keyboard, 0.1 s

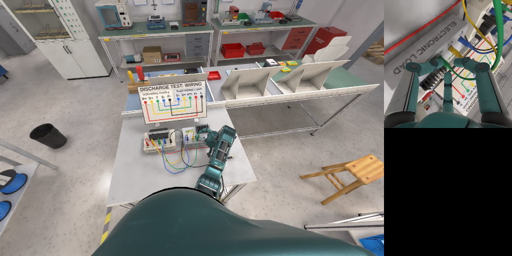R 48 707 477, -64 52 56, -42 -85 32, 27, tips 0 -20 152, 20 11 153, -20 11 152. Base. Camera 790, 0 79 61, 100 0 0

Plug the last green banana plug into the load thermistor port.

> index -3 -1 -1 middle 3 -2 -1
